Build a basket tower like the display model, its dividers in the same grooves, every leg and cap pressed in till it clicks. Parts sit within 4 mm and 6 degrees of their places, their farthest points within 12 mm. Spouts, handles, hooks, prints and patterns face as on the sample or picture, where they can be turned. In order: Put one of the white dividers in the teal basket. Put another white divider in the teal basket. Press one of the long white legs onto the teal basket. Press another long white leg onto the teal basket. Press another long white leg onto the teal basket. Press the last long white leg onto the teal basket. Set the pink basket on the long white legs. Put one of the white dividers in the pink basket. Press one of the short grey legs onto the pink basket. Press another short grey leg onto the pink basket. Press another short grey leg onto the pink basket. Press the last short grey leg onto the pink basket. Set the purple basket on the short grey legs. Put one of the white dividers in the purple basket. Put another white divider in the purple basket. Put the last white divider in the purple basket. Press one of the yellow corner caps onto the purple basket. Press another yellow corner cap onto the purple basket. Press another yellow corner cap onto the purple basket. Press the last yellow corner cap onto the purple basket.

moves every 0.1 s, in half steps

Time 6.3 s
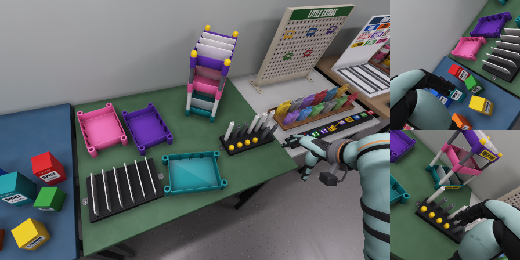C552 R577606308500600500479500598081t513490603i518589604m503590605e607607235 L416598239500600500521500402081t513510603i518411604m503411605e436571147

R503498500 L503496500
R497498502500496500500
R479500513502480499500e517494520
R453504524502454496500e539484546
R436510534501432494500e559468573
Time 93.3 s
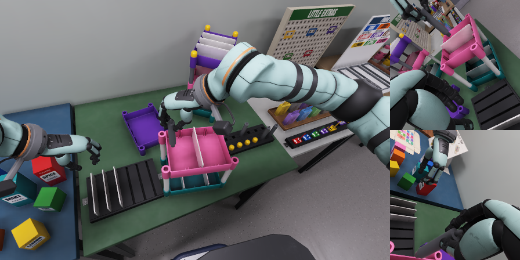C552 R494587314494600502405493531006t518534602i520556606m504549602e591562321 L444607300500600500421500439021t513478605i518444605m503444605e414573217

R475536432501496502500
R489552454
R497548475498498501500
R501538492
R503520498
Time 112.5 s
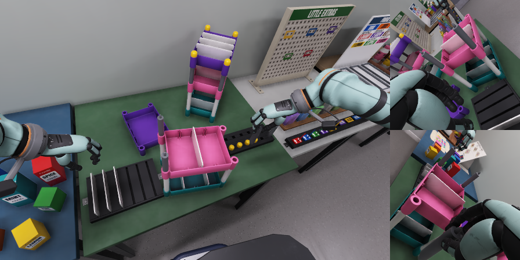C552 R557605332491600501400491504004t516535601i521557606m504545599e651573303 L445607300500600500421500439021t513478605i518444605m503444605e414573217

R436448433499488506500
R437452434499490506500
R447466442498490504500
R457482452500492503500
R476504471
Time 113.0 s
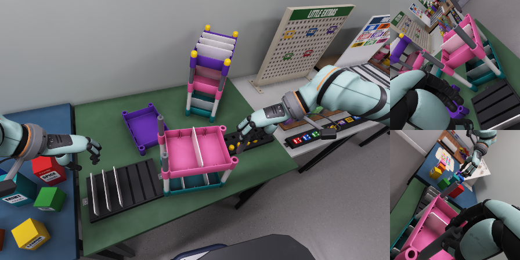C552 R542596316488599501401488496004t516535601i521557606m504545599e642570310 L444607300500600500421500439021t513478605i518444605m503444605e414573217

R493520488
R500516497
hold
hold
hold
R506502501491500504500
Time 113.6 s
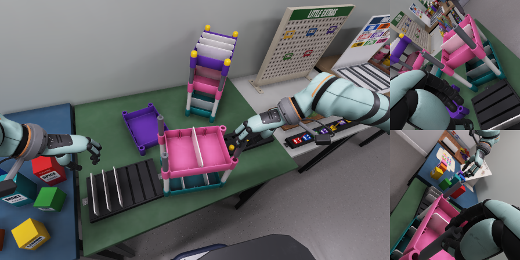C552 R542599316488599500401488496004t516535601i521557606m504545599e641572310 L445607300500600500421500439021t513478605i518444605m503444605e414573217

R508506504483500510500
R507506502489500508500
R504504499
R502506496
R500510497
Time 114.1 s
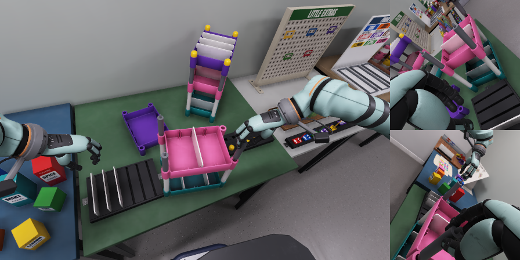C552 R543602316483598492402483497004t516535601i521557606m504545599e643575309 L445607300500600500421500439021t513478605i518444605m503444605e414573217

R500514497
R502516499
R503514498
R503510498
R502512499
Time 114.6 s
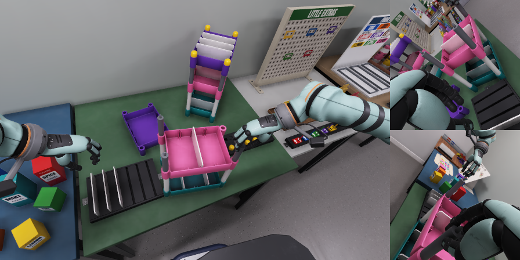C552 R542605316483598492402483497003t516536601i521558606m504545598e643578308 L445607300500600500421500439021t513478605i518444605m503444605e414573217

R502516499499500498500
R503518500
R500518500
hold
hold
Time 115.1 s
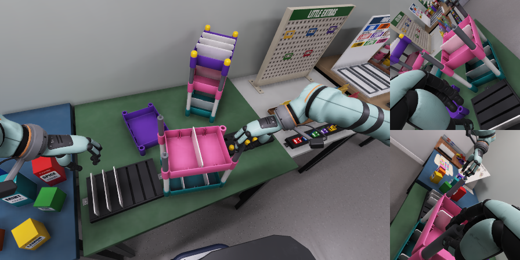C552 R543606316482598492402482497002t517537600i521559606m504545598e643579307 L445607300500600500421500439021t513478605i518444605m503444605e414573217

R499504498t499513494i498488497m500497499
R499494498t500504498i499496499m500499499
R499492498t500499500i500501500m500501500
Rt500499500
Rt500499500i500502500m500502500
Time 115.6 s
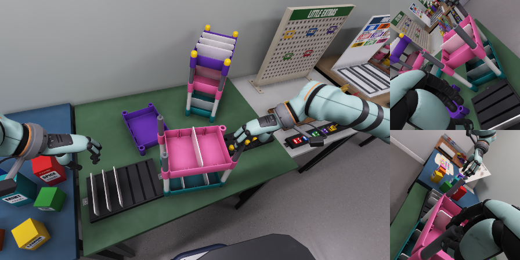C552 R542605316484598492401483497006t517534601i521560606m504546598e643578308 L445607300500600500421500439021t513478605i518444605m503444605e414573217

R502490496t500499500i500502500m500503500
R500472497t499491501i499505500m500509502
R503454500t497485503i498504500m500514505
R511456509t496484503i497501500m500515505
R525470521502500499500t497490503i498498500m500509505
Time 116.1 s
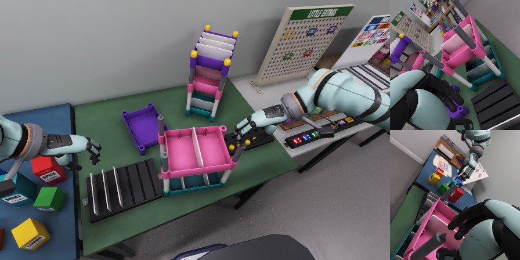C552 R544597318484598492401484497030t514520603i519565606m504561603e643573309 L444607300500600500421500439021t513478605i518444605m503444605e414573217

R547492540i498496500m500502503
R566510556502500496500
R573524563m500499500
R572530564502500496500
R570534562502500493500
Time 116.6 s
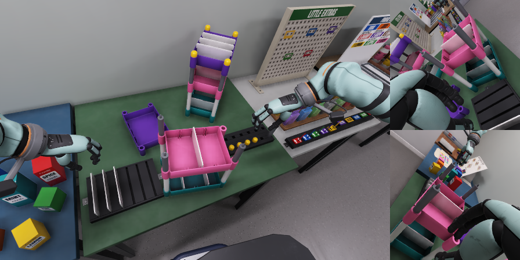C552 R561603334487599493401487496031t513518605i518561606m504561605e651572304 L445607300500600500421500439021t513478605i518444605m503444605e414573217

R568536562504500492500
R568538562504500492500
R568540559504500492500
R568542559
R565544559504500495500
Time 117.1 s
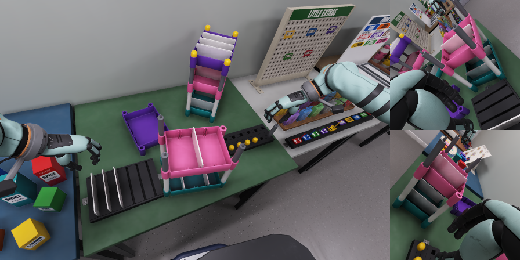C552 R580614352492600496400492496031t513518605i518561606m504561605e653575301 L445607300500600500421500439021t513478605i518444605m503444605e414573217

R565546559504500492500
R563548558504500492500
R560552555504500492500
R559558553
R554564550504500495500
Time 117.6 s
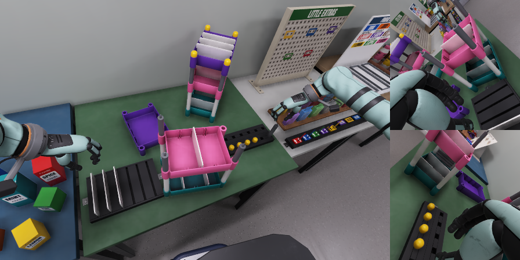C552 R597630368497600498400496495031t513518605i518561606m504561605e646581305 L445607300500600500421500439021t513478605i518444605m503444605e414573217

R546568543505500494500
R529570526
R513568511502502496500
R504554502
R499538498
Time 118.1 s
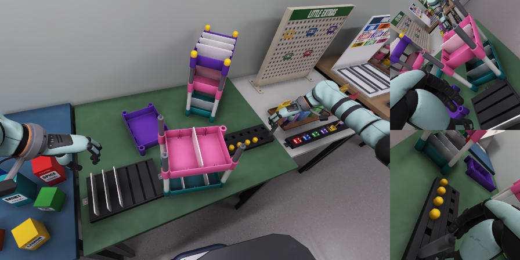C552 R603648374499600499400499496031t513518605i518561606m504561605e636588308 L445607300500600500421500439021t513478605i518444605m503444605e414573217

R499518498
hold
hold
hold
Rt501513500i501493501m499493502
R500498497t502521496i501486497m500487495
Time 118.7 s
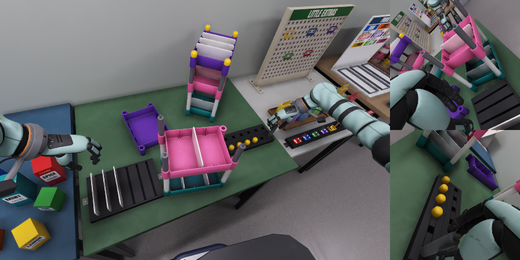C552 R602649374500600500400500496023t514522605i518558606m503559606e635589308 L445607300500600500421500439021t513478605i518444605m503444605e414573217

Rt503525493i500486496m500487495
Rt504525490i499486496m501487494
Rt504525488i499487495m501488493
Rt502525486
Rt501525486
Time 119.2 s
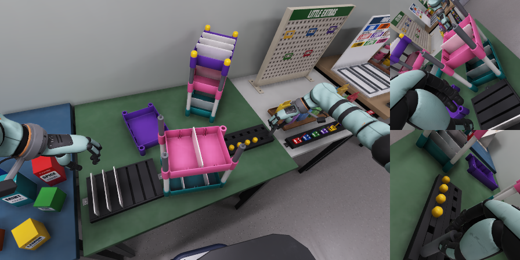C552 R602649374500600500400499496008t517532603i520554605m504552603e635589308 L445607300500600500421500439021t513478605i518444605m503444605e414573217

hold
Rt500524487
hold
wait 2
R500472497
R494448495
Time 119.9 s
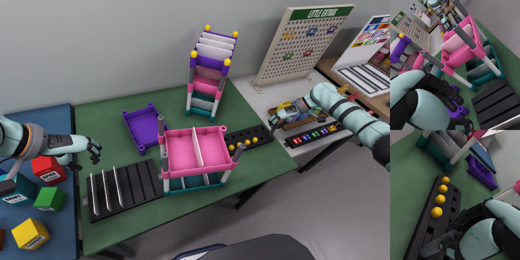C552 R602647374499600500400499496008t517532603i520554605m504552602e636588308 L445607300500600500421500439021t513478605i518444605m503444605e414573217

R475434486
R453428477500498503500
R437428472499500506500
R428430469498500507500
R424434467e505476506
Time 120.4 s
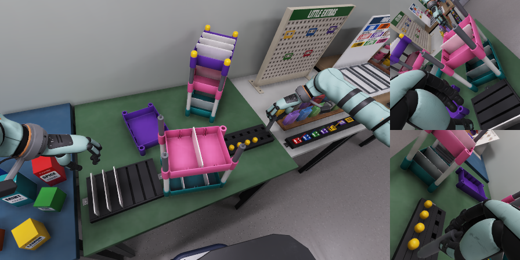C552 R589629368497600500400497495008t517532603i520554605m504552602e643583306 L445607300500600500421500439021t513478605i518444605m503444605e414573217

R424436467498500507500e499476508
R422436465498500507500
R422436465498500507500
R422440465498500507500
R421440466498500507500
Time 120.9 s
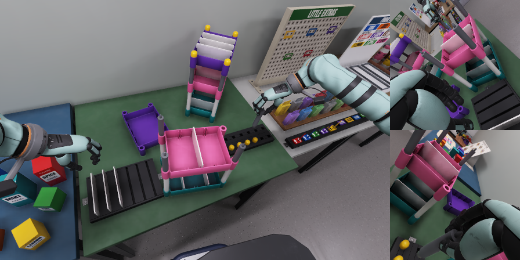C552 R567612359493600498400493496008t517532603i520554605m504552602e641577309 L445607300500600500421500439021t513478605i518444605m503444605e414573217

R420442465499500506500
R420444465500500507500
R421446464500498507500
R422452465499498506500
R433468470498500504500
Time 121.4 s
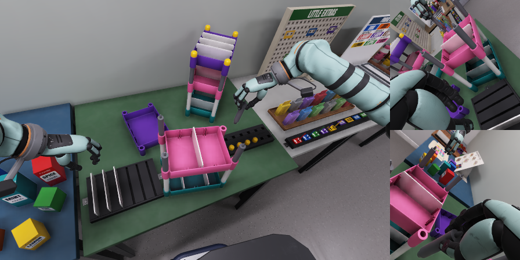C552 R544598349488599497401488495008t517532603i520554605m504552602e632572315 L445607300500600500421500439021t513478605i518444605m503444605e414573217

R445484476
R469504485500500503500
R491520492
R502516496
hold
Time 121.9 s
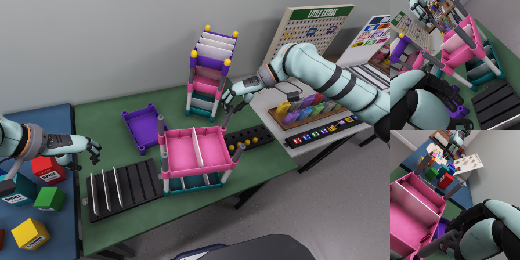C552 R536599345487599496401487495008t517532603i520554605m504552602e628573316 L444607300500600500421500439021t513478605i518444605m503444605e414573217

hold
hold
hold
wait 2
R504498499
hold
